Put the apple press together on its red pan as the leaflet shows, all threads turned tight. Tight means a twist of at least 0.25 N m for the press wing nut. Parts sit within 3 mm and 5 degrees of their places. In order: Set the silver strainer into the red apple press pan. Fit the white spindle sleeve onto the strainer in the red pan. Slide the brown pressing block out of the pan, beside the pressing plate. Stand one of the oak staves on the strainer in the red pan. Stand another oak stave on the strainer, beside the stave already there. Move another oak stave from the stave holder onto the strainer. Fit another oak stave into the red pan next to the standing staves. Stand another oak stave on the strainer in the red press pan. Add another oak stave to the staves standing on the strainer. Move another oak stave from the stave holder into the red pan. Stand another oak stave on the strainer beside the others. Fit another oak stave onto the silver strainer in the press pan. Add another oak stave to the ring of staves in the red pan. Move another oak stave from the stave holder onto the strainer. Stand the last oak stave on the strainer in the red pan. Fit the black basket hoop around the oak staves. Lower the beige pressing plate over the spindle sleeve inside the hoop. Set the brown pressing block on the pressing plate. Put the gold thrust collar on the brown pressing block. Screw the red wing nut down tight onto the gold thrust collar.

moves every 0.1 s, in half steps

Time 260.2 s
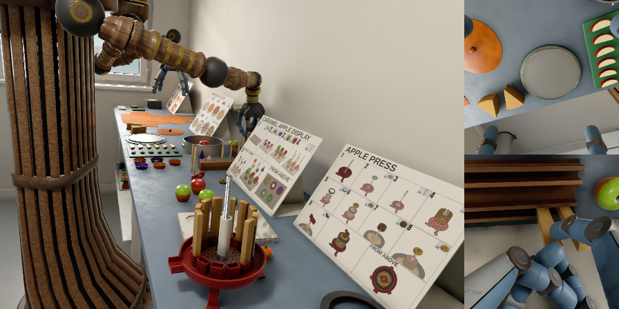C516 R532586660507598520538479590000t500534621i527500679m500527679r518500647e483508551 L420544709500600500572500431195t500610679i610500679m500390679r390500679e326518701

Rt500500501
R497496495t500500499
hold
R498498497
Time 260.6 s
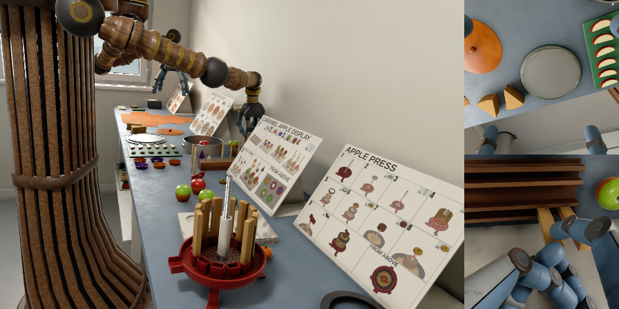C516 R532586660507598520538479590000t500534620i527500679m500527679r518500648e484508551 L420544709500600500572500431195t500610679i610500679m500390679r390500679e326518701

Rt500500501
hold
Rt500500502i495500500m500495500
hold
Ri495500500m500495500
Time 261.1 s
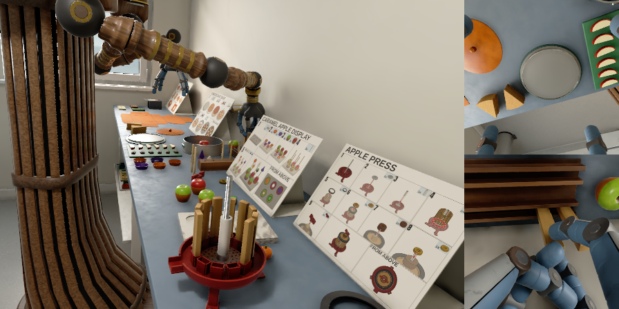C516 R532586660507598520538479590000t500534621i525500679m500524680r518500647e484508551 L420544709500600500572500431195t500610679i610500679m500390679r390500679e326518701

Ri495500500m500495500
Rt500499500i495500500m500495500
Rt500499499i495500500m500495500
Ri495500499m501495499
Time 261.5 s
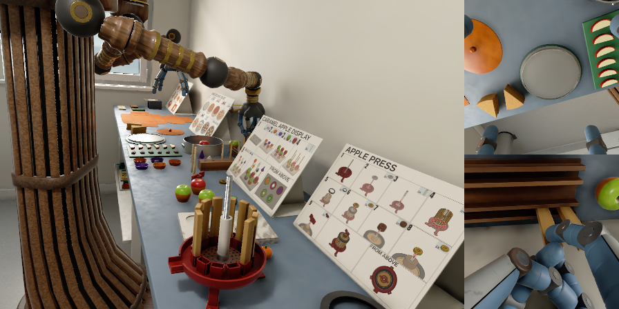C516 R532586660507598520538479590000t500534620i520499679m499520680r518500648e484508551 L420544709500600500572500431195t500610679i610500679m500390679r390500679e326518701

Ri495501499m502495499
Rt500500501i495502499m503495499
Rt500500502i495504499m505495499
Ri495505499m506493498
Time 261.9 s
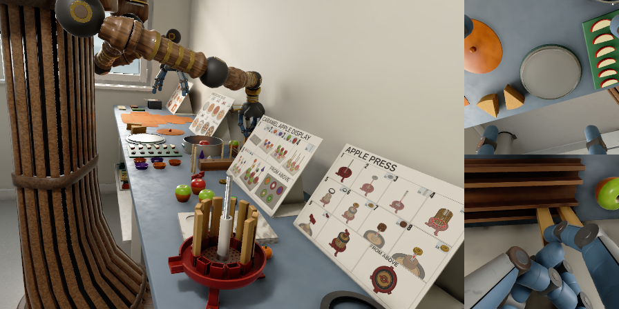C516 R532586660507598520538479590000t500534620i518499680m499518681r518500647e484508551 L420544709500600500572500431195t500610679i610500679m500390679r390500679e326518701

Ri494506499m507491497
hold
R498494497
R498482497e501484506
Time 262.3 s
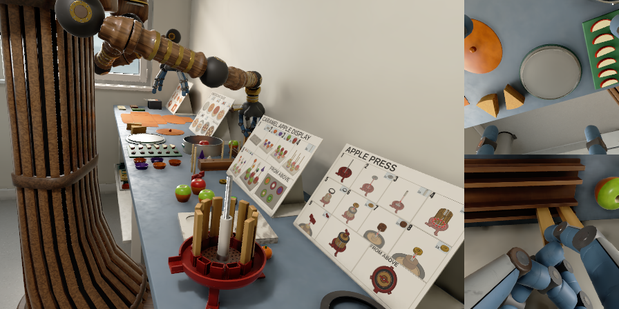C516 R532585660507598520538479590000t500534620i519500682m500519682r518500648e484508551 L420544709500600500572500431195t500610679i610500679m500390679r390500679e326518701

R496456498
R494428497
R490410494
R488398491
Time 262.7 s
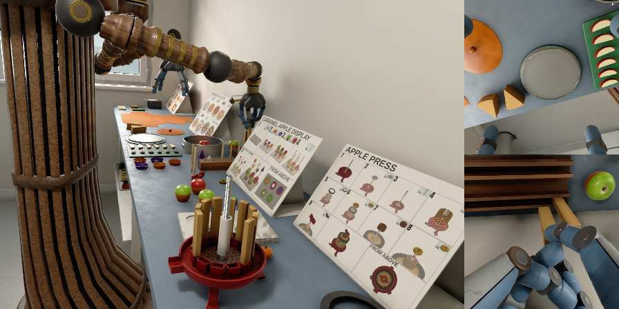C516 R531572660507598520538479590000t500534620i519500682m500519682r518500648e487502548 L420544709500600500572500431195t500610679i610500679m500390679r390500679e326518701

R485398479e521456481
R483404459498498501500e527458463
R480424435499496503500e530480441
R477448414499494503500e531498422
